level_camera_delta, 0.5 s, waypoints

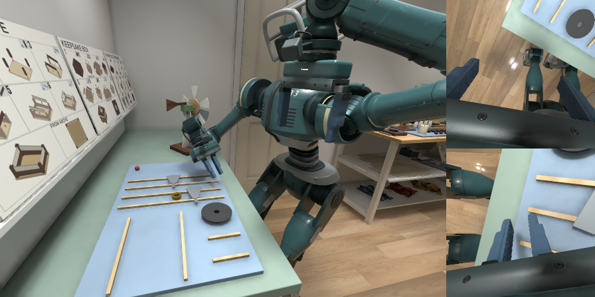R -12 360 709, 49 80 -35, -76 20 -62, 22. L 163 94 395, 0 100 0, -48 -1 87, 110. Base. Camera 1209, 1 34 94, 100 -4 0

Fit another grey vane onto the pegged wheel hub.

R340503495525544538500 L500500500500500500500 B500500500
